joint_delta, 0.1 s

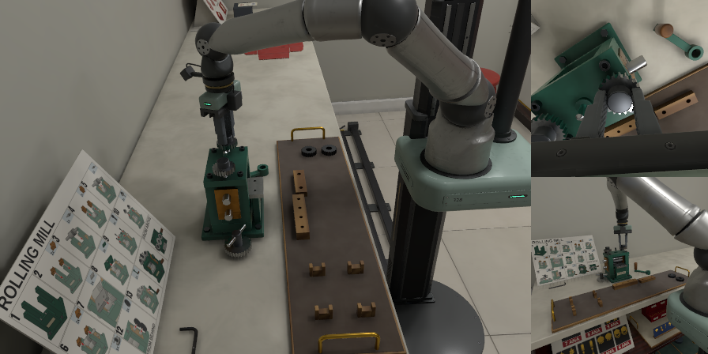R joints 49 48 -67 89 45 74 -7, 39 -555 212, 0 0 -100, -90 43 0, 27. Torso joints 513. Base. Camera 973 -439 718, -83 -3 -56, 1 100 -7

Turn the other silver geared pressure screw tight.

R482535445500546531746473 B500500500
